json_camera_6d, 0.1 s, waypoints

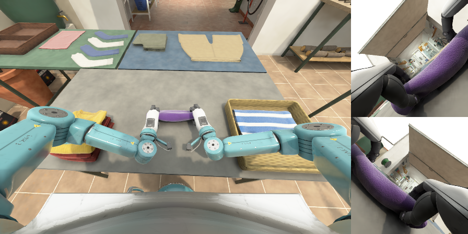R 89 -14 601, -13 -16 98, -13 -98 -17, 25, tips 15 26 124, 22 65 125, 5 65 125. L -95 -9 597, 0 -16 99, 1 99 16, 27, tips 15 -25 125, 21 -67 126, 5 -67 125. Base. Head 0 56. Camera 1331, 0 -56 -83
{"right": {"position": [0.089, -0.014, 0.601], "rotation": [-0.984, 0.145, -0.103, -0.125, -0.977, -0.174], "gripper": 0.025, "thumb": [0.015, 0.026, 0.124], "index": [0.022, 0.065, 0.125], "middle": [0.005, 0.065, 0.125]}, "left": {"position": [-0.095, -0.009, 0.597], "rotation": [1.000, -0.006, 0.003, 0.006, 0.987, 0.163], "gripper": 0.027, "thumb": [0.015, -0.025, 0.125], "index": [0.021, -0.067, 0.126], "middle": [0.005, -0.067, 0.125]}, "base": [0.000, 0.000, 0.000], "head": [0.001, 0.979]}

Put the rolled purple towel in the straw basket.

{"right": {"position": [0.090, -0.002, 0.600], "rotation": [-0.984, 0.148, -0.100, -0.132, -0.979, -0.153], "gripper": 0.024, "thumb": [0.015, 0.027, 0.124], "index": [0.022, 0.065, 0.125], "middle": [0.004, 0.065, 0.124]}, "left": {"position": [-0.093, 0.002, 0.596], "rotation": [1.000, -0.006, 0.003, 0.006, 0.990, 0.139], "gripper": 0.024, "thumb": [0.015, -0.026, 0.124], "index": [0.021, -0.066, 0.125], "middle": [0.005, -0.066, 0.125]}, "base": [0.000, 0.000, 0.000], "head": [0.015, 0.961]}
